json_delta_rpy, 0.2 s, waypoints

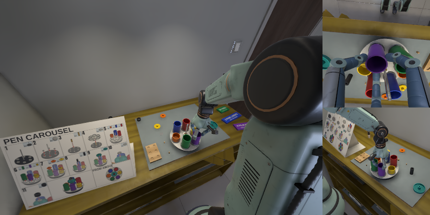R 340 -170 131, 0 -1 -100, 45 89 -1, 43, tips 0 -30 146, 27 15 146, -25 14 146. Base. Camera 51 177 649, 72 -30 -62, -38 -93 0

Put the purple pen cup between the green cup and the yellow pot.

{"arm": {"position": {"x": 0.2, "y": 0.0, "z": -5.1}, "rotation": {"roll": 0.3, "pitch": -0.8, "yaw": -0.6}, "grip": 0.21, "thumb": {"thumb_x": 0.0, "thumb_y": 10.0, "thumb_z": -3.3}, "index": {"index_x": -12.3, "index_y": -7.1, "index_z": -4.6}, "middle": {"middle_x": 12.6, "middle_y": -7.2, "middle_z": -5.2}}, "base": {"forward": -0.1, "left": 0.1, "turn_left": 0.0}}
